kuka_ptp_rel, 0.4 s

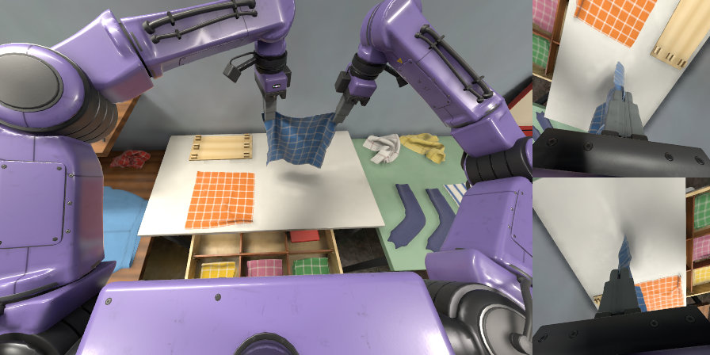R joints 95 47 109 91 -30 -138 15, 527 -222 410, 1 10 -100, -99 11 0, 2. L joints 123 5 71 67 -18 -110 17, 522 -22 427, 0 0 -100, 97 26 0, 2. Torso joints 790. Base. Camera 119 -2 749, 53 -2 -85, -3 -100 0

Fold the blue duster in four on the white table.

R: PTP_REL {A1 0.86, A2 -0.37, A3 -0.98, A4 -0.12, A5 0.77, A6 -1.59, A7 -0.18}
R: GRIP(0.0)
L: PTP_REL {A1 -0.91, A2 0.10, A3 0.74, A4 0.18, A5 -1.08, A6 0.00, A7 -3.00}
L: GRIP(0.0)
